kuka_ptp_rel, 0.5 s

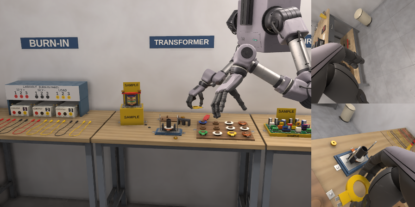R joints -55 43 116 3 -22 35, 217 -405 147, 0 0 -100, 100 10 0, 49, tips 14 14 124, 23 78 125, 5 77 125, -12 43 56, -28 40 51. L joints -10 35 139 14 -100 15, 360 396 352, -16 28 -95, -99 -2 16, 96, tips 15 12 123, 26 -105 124, 5 -106 125, -16 -106 122, -40 -102 103. Torso joints 718. Base. Camera 866 1434 686, -20 -95 -26, -98 21 -2

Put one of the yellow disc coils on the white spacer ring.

R: PTP_REL {A1 21.98, A2 6.98, A3 -4.66, A4 61.12, A5 -20.39, A6 -73.75}
R: GRIP(33.7)
L: PTP_REL {A1 -0.07, A2 0.27, A3 0.02, A4 0.17, A5 0.08, A6 0.20}
